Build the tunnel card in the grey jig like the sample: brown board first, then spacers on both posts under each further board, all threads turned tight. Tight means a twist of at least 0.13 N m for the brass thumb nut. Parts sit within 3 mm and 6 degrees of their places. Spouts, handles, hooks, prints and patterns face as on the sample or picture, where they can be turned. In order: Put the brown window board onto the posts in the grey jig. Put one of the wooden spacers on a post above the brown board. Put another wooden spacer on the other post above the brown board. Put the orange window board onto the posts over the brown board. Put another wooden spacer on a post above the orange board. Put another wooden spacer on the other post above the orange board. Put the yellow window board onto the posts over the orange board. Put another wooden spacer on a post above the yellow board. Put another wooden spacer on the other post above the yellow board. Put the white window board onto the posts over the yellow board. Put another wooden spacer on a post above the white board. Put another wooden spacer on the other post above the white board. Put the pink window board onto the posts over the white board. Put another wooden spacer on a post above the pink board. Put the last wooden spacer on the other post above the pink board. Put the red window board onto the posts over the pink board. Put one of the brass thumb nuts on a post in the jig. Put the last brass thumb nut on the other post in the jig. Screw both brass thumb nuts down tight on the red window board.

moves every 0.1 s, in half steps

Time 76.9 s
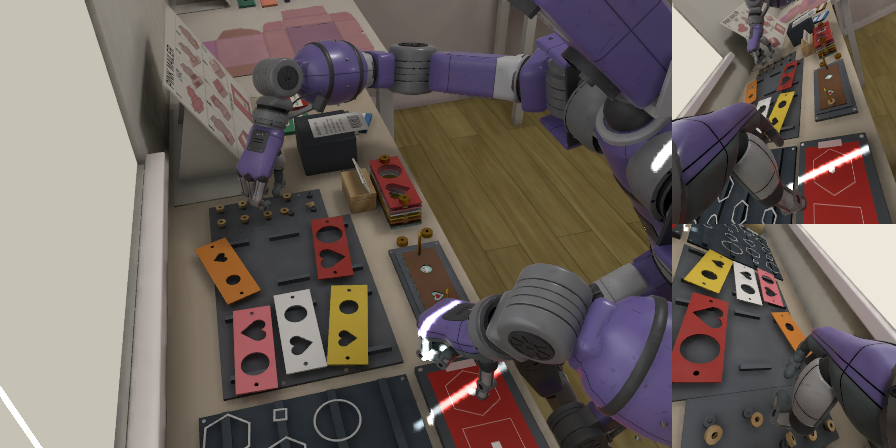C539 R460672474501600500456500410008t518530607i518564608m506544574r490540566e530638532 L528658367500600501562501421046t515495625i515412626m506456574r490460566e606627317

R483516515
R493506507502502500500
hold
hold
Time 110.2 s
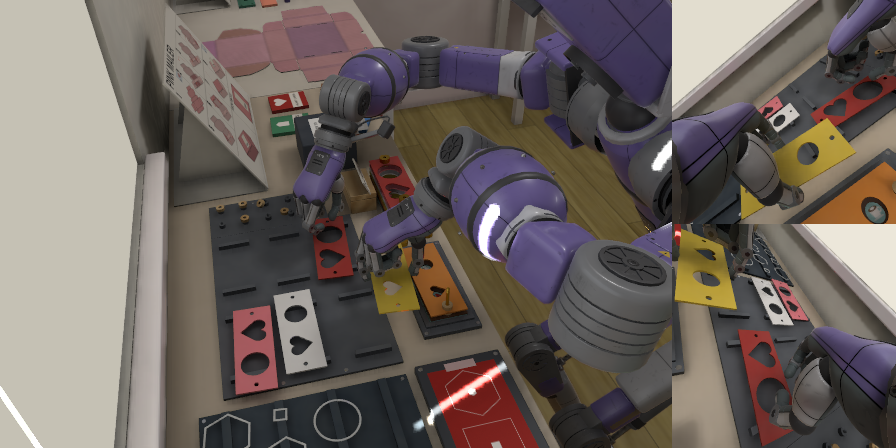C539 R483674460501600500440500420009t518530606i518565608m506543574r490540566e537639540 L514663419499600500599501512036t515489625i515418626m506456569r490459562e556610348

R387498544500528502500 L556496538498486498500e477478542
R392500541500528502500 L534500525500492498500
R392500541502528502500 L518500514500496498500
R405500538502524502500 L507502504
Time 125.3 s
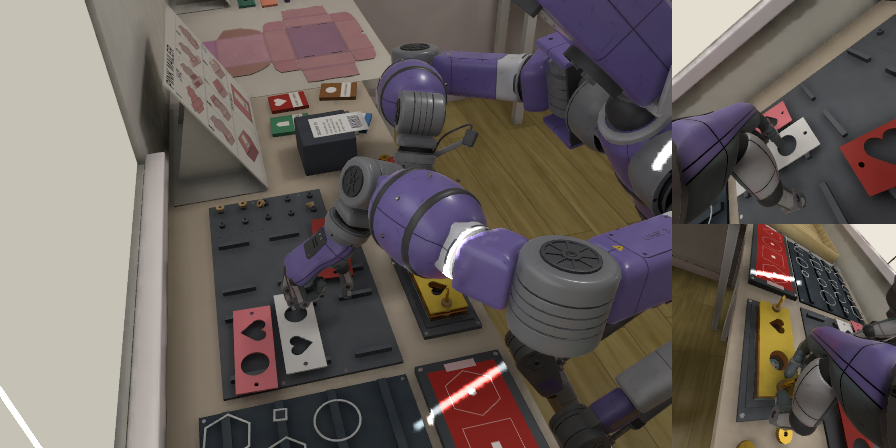C539 R524676443503599512471512405010t518529606i518565608m507543574r490540566e532640534 L485673414510599502598490519043t515493625i515414626m506456574r490460566e549616356

Rm500500501 L505524507501500496500
L504518503500500498500
L504510501e503498496
L510504500e503496496
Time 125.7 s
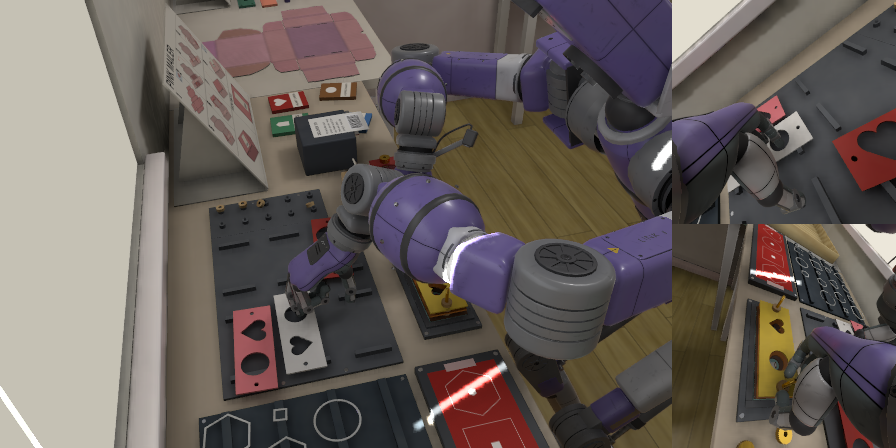C539 R524676443503599512471512405010t518529606i518565608m507543574r490540566e532640534 L486676414511599502598489519043t515493625i515414626m506456574r490460566e549618356

L518500502e503498495
L520500504e506496491
L516500503
L508498502
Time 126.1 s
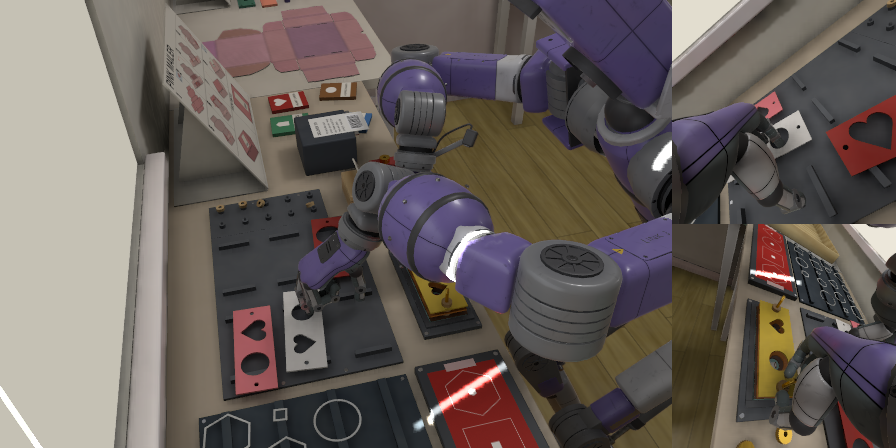C539 R524676443503599512471512405010t518529606i518565608m507543574r490540566e532640534 L489676415511599502598489519043t515493625i515414626m506456574r490460566e550617355

L502496500
L498486500
L495476497500502502500
L485478485499506506500
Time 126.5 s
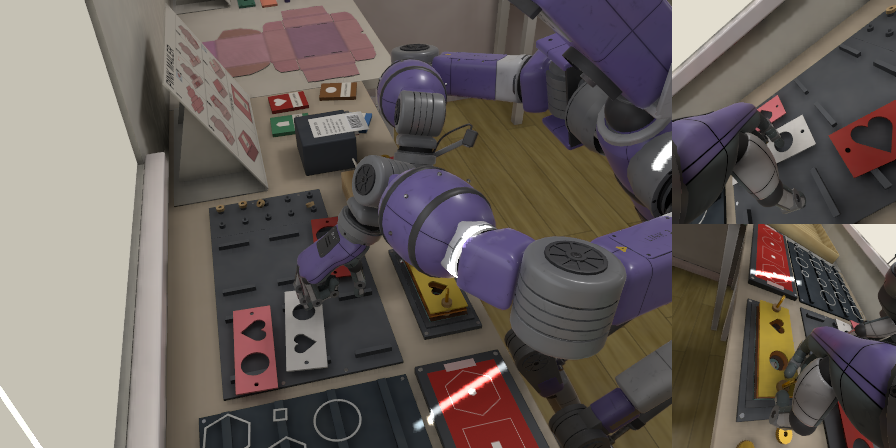C539 R524676443503599512471512405010t518529606i518565608m507543574r490540566e532640534 L489673415510600502598490518043t515493625i515414626m506456574r490460566e550616355

L471486472498512508500
L461494463500516510500
L455502460500516512500
L466504468498514510500e512506482
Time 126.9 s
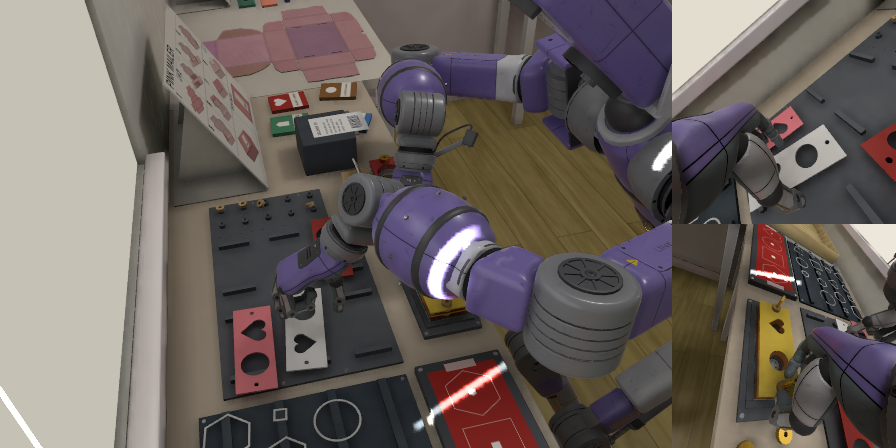C539 R524676443503599512471512405010t518529606i518565608m507543574r490540566e532640534 L480672407502600500600498507043t515493625i515414626m506456574r490460566e552618351

L479502481499508506500
L491500492
hold
L500500500500500502500
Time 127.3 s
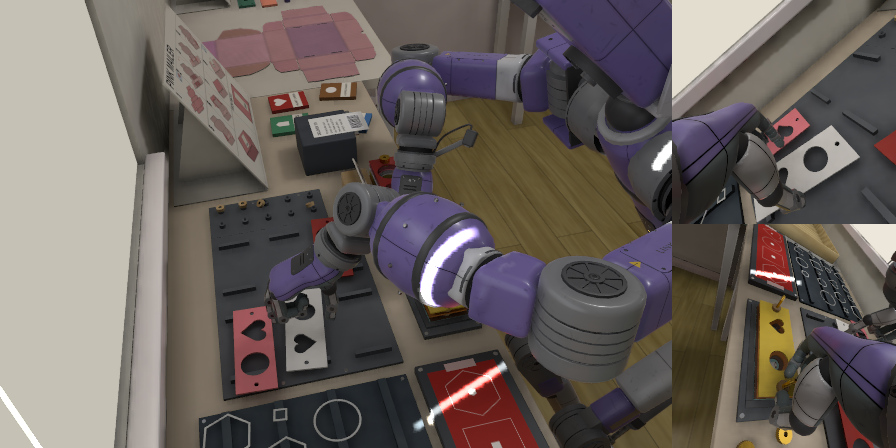C539 R524676443503599512471512405010t518529606i518565608m507543574r490540566e532640534 L478672405500600500600500504043t515493625i515414626m506456574r490460566e553618350

hold
hold
L500504502500496500500
L500510502500494500500
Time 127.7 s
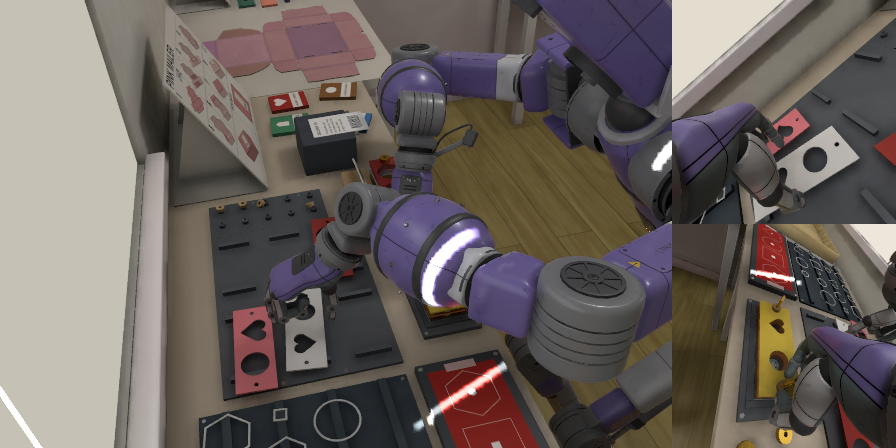C539 R524676443503599512471512405010t518529606i518565608m507543574r490540566e532640534 L478672405500600500600500505043t515493625i515414626m506456574r490460566e553618350

L500520502500496500500
L500528500
L500524500
L500514500t500498500i500502500
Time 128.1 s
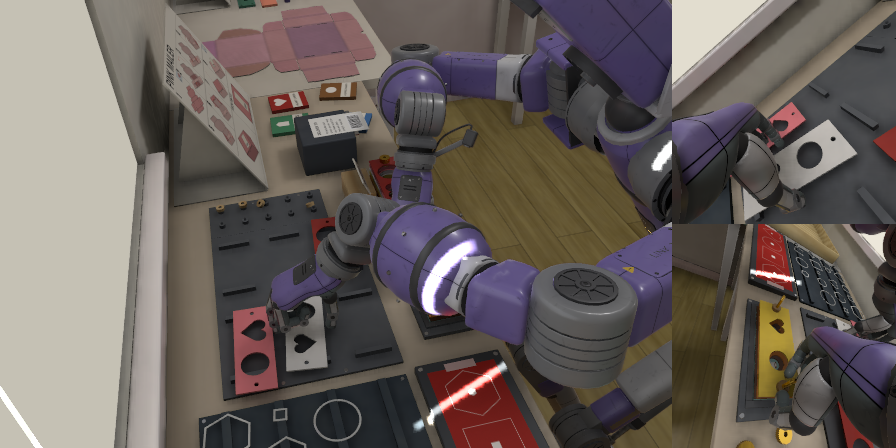C539 R524676443503599512471512405010t518529606i518565608m507543574r490540566e532640534 L478677405500600500600500507043t515493625i515414626m506456574r490460566e552620350

Lt500496500i500504500
L500504500i500504500
Lt500497500i500505500
Lt500497500i500505500
Lt500501500i500500499
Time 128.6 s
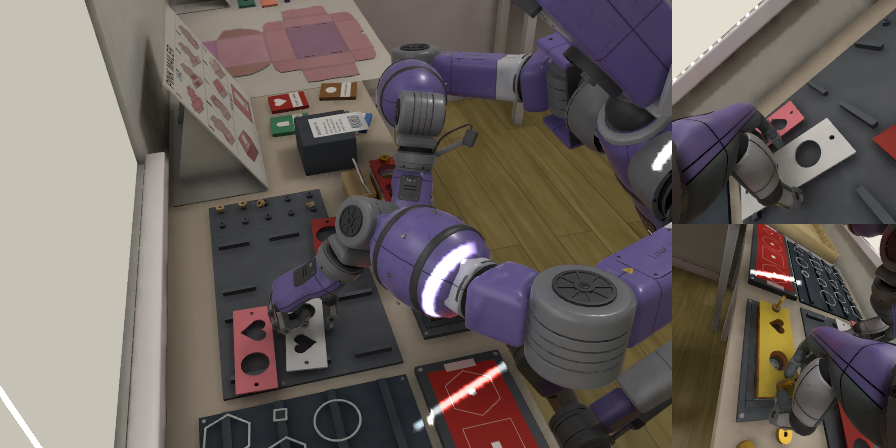C539 R524676443503599512471512405010t518529606i518565608m507543574r490540566e532640534 L478678405500600500600500507037t515490625i515419626m506456574r490460566e552621350

Lt500497500i500503500m500500499r500500499
Lm500500497r500500498
Lr500500497
R500498500t500501500 Li500504500m500500497
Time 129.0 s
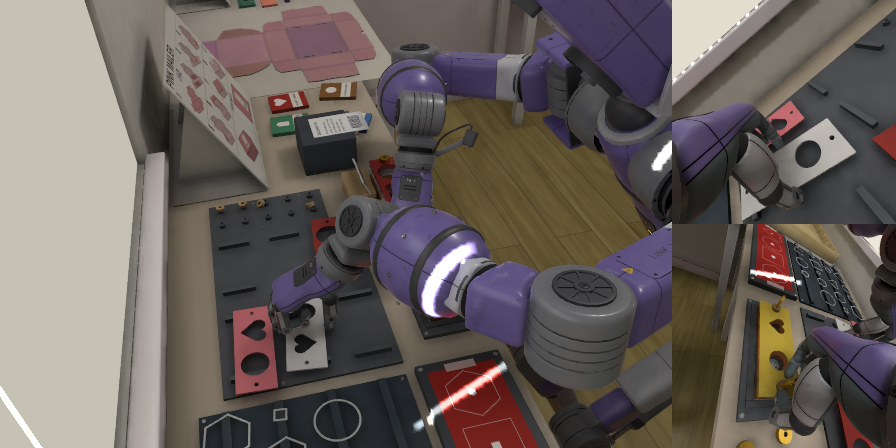C539 R524676443503599512471512405010t518529606i518565608m507543574r490540566e532640534 L478678405500600500600500507037t515490625i515419626m506456572r490460564e552621350

R498492502i500499500 Lr500499498
R493484505500502500500 L500496500t501496500m500500498
R475470513500504502500 L502492500
R452460525497508504500 L505484503500498500500
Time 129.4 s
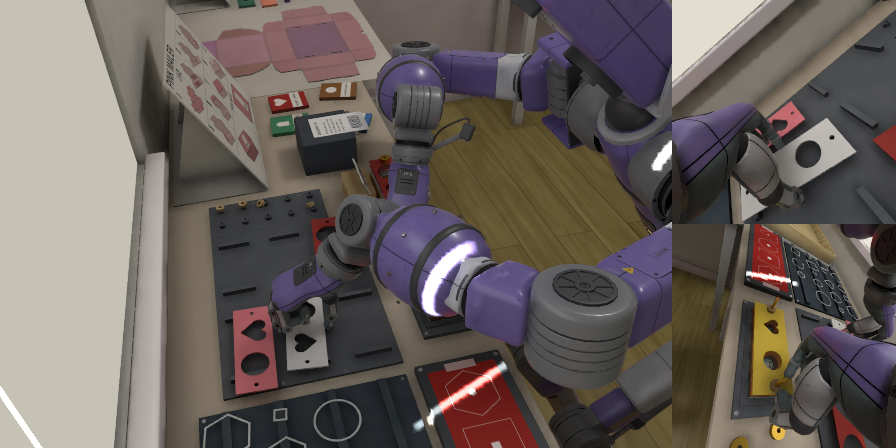C539 R523673444503599512471512405008t518530606i518564608m507543574r490540566e533638534 L478678405500600500600500507037t515490625i515420626m506456570r490459562e552621350

R431468537497512504500 L518468510e504478499
R415480548499516504500 L535450517500498500500e509468496
R406492552499518506500 L558444526500496500500e512464492
R404498552498518508500 L575450534500494498500e513460497
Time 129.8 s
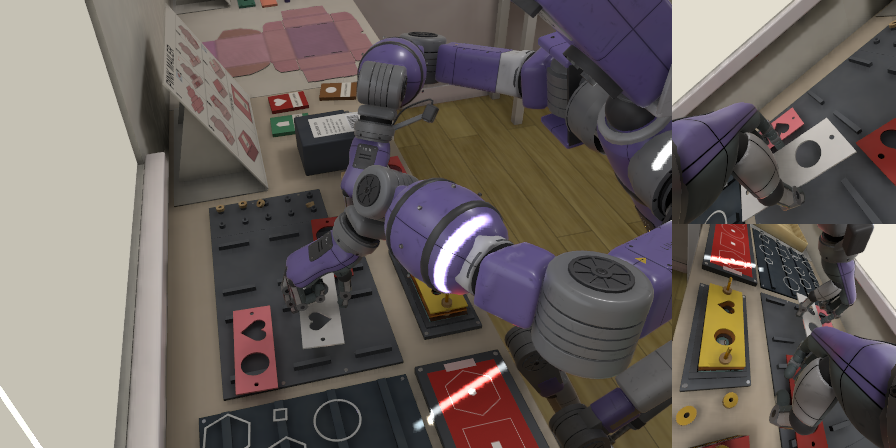C539 R507667452501600510461509408008t518530606i518564608m507543574r490540566e536636539 L484669408499600500600501509036t515490625i515420626m506456569r490459562e554615349

R404500552499518506500 L588466538500492498500e510464500
R399500553499518506500 L596480542500492498500
R402500551498518508500 L597492542500492498500t499496500i501503500r500500499
R402500551500518508500 L595500544500492498500
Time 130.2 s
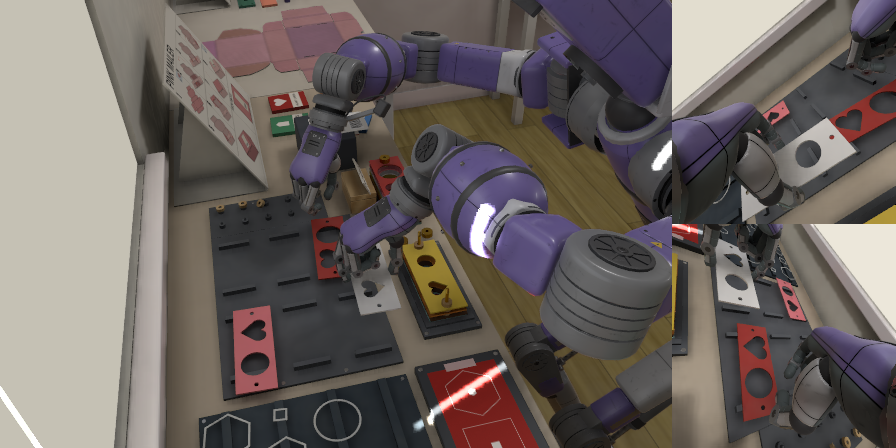C539 R482667465498600508447506415008t518530606i518564608m507543574r490540566e537636540 L506663418499600500599501515036t515490625i515420626m506456569r490459562e556609350

R404500552500518508500e490494490 L584502538500494498500e489480524
R404502550500518508500e487494485 L569500532500494498500e490478527
R404506550500518508500e482498478 L545500521
R404512550500516508500 L524502511
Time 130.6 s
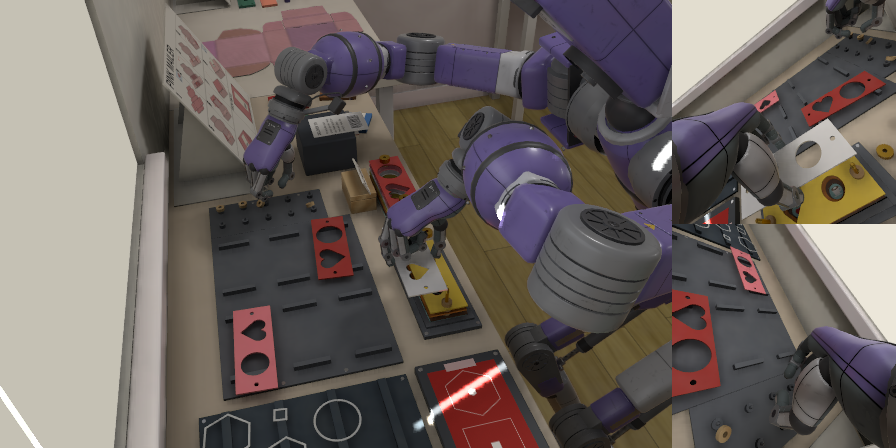C539 R461668477494599508436503423008t518530606i518564608m507543574r490540566e534636537 L521663425500600500598500520036t514489625i515419626m506456569r490459561e554605354

R418522540501514506500 L509500504
R432532533501512506500
R457528522501508506500 L500500500
R477518512
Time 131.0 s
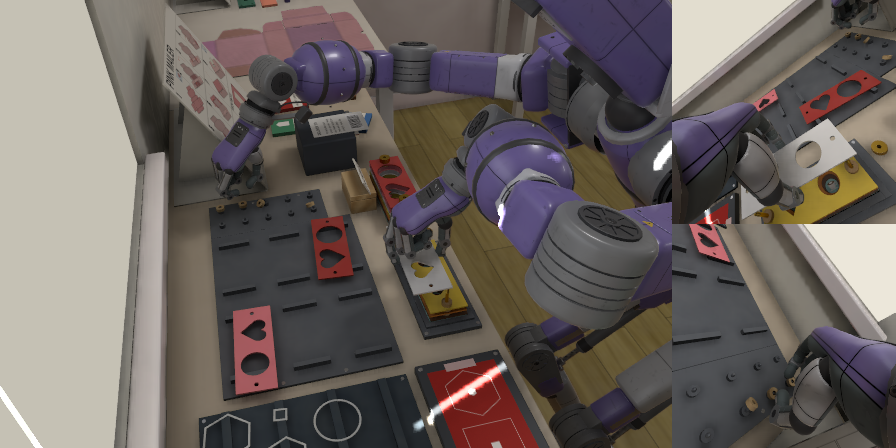C539 R446673485492599509429501429008t518530606i518564608m507543574r490540566e531638531 L522663425500600500598500520036t514489625i515419626m506456569r490459561e553605355

R491508502500502502500
hold
hold
Lt502496500
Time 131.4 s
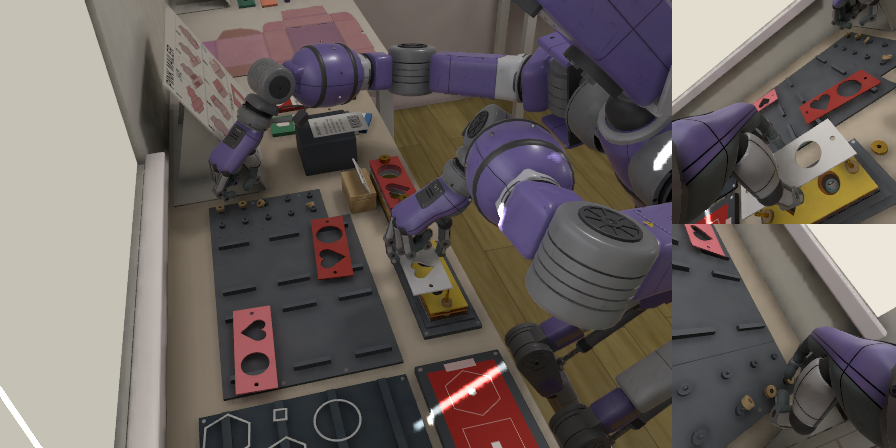C539 R445674485491599509429500430008t518530606i518564608m507543574r490540566e530638531 L522663425500600500598500520036t514489625i515419626m506456569r490459561e553605355

hold
R500502500 L504500501
R498506500 L508500502498498500500
R498516500 L518500504498498502500t499496500
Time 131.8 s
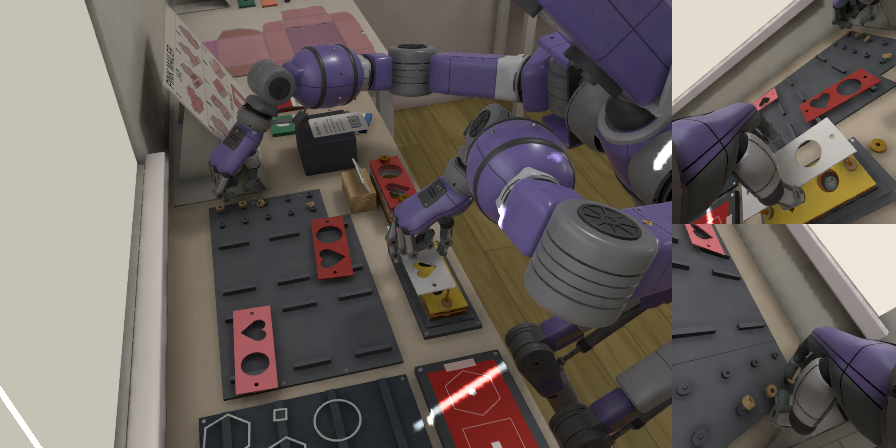C539 R445675485491599509429500430008t518530606i518564608m507543574r490540566e530638531 L523663425500600500598500520036t516489625i515419626m506456569r490459561e553605355

R500526498 L525500505
R500530498 L524500505500498500500
R500526500 L518502504
R500520502 L510506502
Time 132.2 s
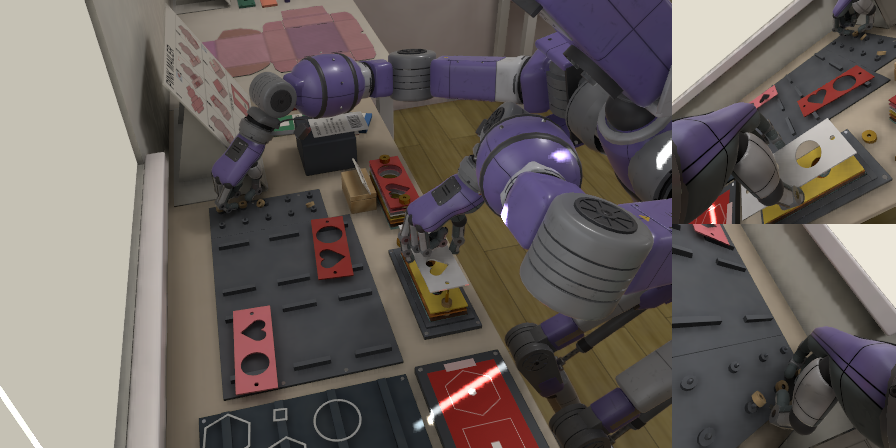C539 R445681485491599509429500430008t518530606i518564608m507543574r490540566e531641531 L528663426500600500598500521036t515489625i515419626m506456569r490459561e553604357

R500510500t500502500i500497500 L504512501
R500504500t500504500i500495500 L502514500
Rt500504500 L500512500
R500502500t500502500i501495500 L500510500
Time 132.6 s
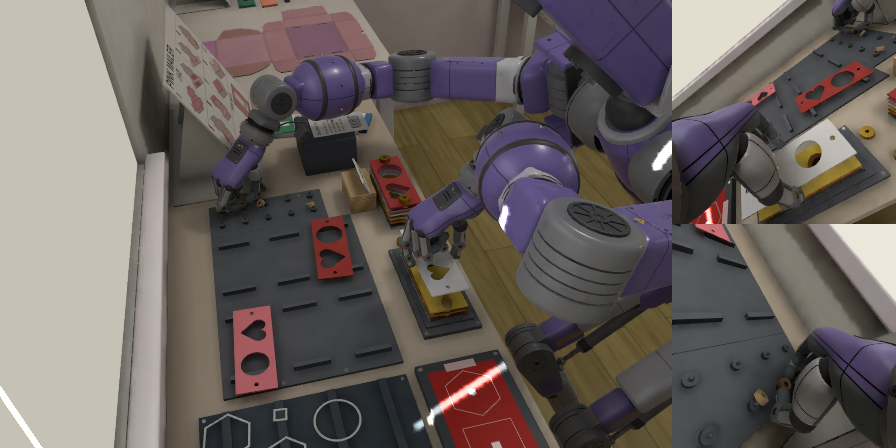C539 R445682485491599509429500430004t518533607i518560608m507543574r490540566e531642531 L528666426500600500598500521036t515489625i515419626m506456569r490459561e552605357

Rt500499499i500499499 L500508500
Rt500500499i500499499m500500498r500500498
Rt500502499i500498499m500500497r500500497
Rm500500497
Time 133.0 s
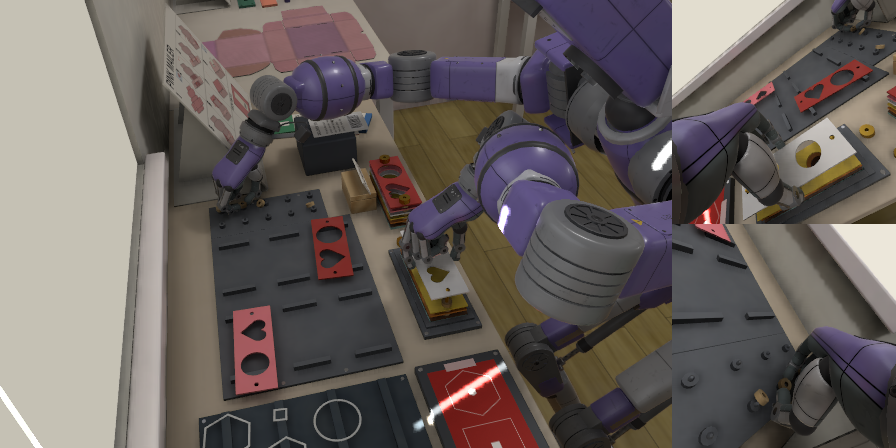C539 R445682485491599509429500430004t517532606i518559608m507543572r490540564e531642531 L528667426500600499598500521036t515489625i515419626m506456569r490459561e552606357

Rm500500497r500501498
hold
L500506500
R500500500r500500499 L500516498
R500494500 L500524498500502500500
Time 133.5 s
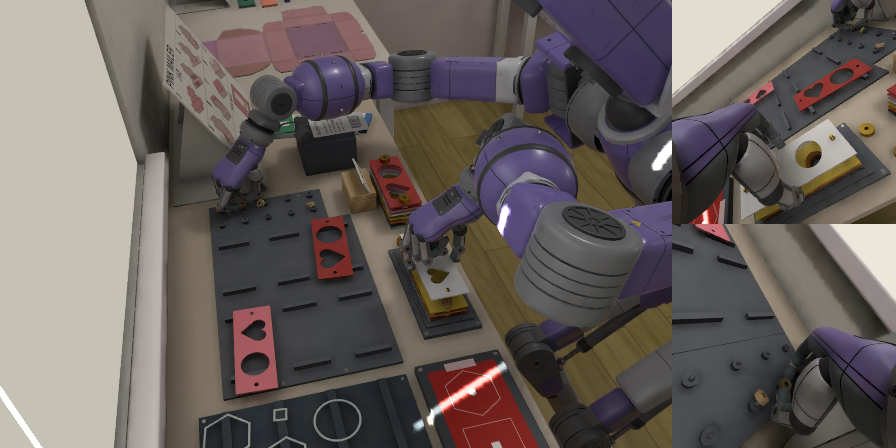C539 R445682485491599509429500430004t517533606i518559608m507543570r490541562e531642531 L528668426500600499598500521036t515489625i515419626m506456569r490459561e551607357

R500484500 L500524500t501497500i500503500
R502464498 L500516500t500499500i500501500
R510446492500498500500 Lt500501500i500499500
R527440477500490500500e500472508 L500492498t500502500i500499500
